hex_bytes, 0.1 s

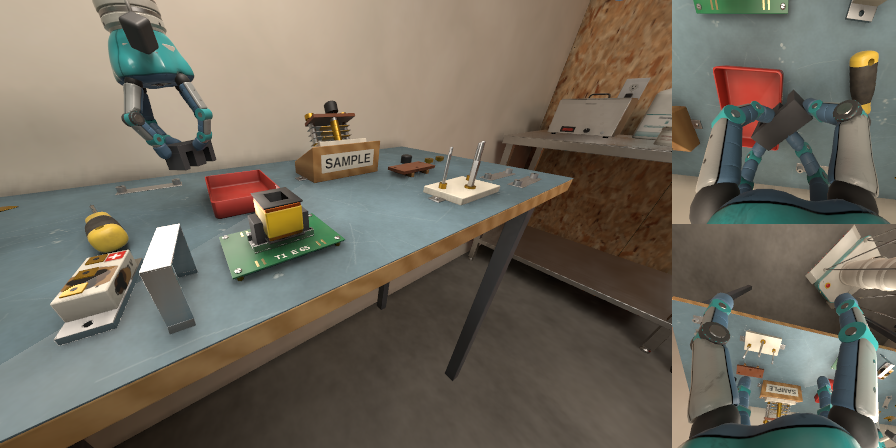R 318 -113 261, 0 100 0, -100 0 -3, 126, tips 0 -73 123, 72 0 123, 0 72 123, -72 0 123. L -219 52 340, 12 99 0, -19 2 -98, 58, tips 0 35 122, 22 0 119, 0 -37 122, -13 0 116. Base. Head -2 28. Camera 158, 0 47 88, 100 0 0

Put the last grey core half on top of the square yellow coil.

80080080080080080000080080080080080080080080080080080080090C8478127EF7F1948A8C800800800800800800800800800800800800800800800800800
